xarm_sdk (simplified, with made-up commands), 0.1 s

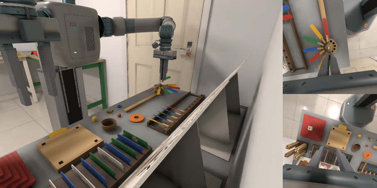R 443 -420 213, 0 0 -100, 0 100 0, 50. L 496 243 95, 0 0 -100, -98 19 0, 7. Base. Camera 809 -586 356, -45 81 -39, 87 49 2
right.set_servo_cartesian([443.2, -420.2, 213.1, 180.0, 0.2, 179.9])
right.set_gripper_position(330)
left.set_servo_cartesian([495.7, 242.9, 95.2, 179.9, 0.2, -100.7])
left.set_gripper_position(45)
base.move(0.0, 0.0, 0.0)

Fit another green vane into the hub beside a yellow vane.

right.set_servo_cartesian([443.1, -420.1, 213.2, 180.0, 0.2, 179.9])
left.set_servo_cartesian([495.8, 242.7, 73.4, 180.0, 0.2, -100.7])
left.set_gripper_position(0)
base.move(0.0, -0.1, 0.0)
